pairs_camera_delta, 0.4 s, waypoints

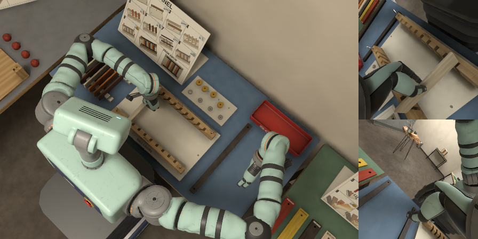R 245 214 1269, -5 31 95, -67 70 -27, 35, tips 13 15 104, 18 63 105, 3 63 106. L -140 -67 1480, -43 -7 90, -62 -70 -35, 0, tips 13 -31 104, 13 -47 106, 5 -37 55. Base. Camera 2305, 5 -32 -95

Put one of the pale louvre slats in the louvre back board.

R: position x=+1 y=+1 z=+0 rotation rx=-0.4 ry=-0.1 rz=-0.1 grip=+1 thumb thumb_x=+0 thumb_y=+0 thumb_z=+0 middle middle_x=+0 middle_y=+0 middle_z=+0 | L: position x=-1 y=+3 z=+9 rotation rx=+0.3 ry=+0.1 rz=-0.1 thumb thumb_x=+1 thumb_y=-6 thumb_z=-2 index index_x=+1 index_y=+7 index_z=-2 middle middle_x=+0 middle_y=+0 middle_z=+0 | base forward=+0 left=+0 turn_left=+0.0
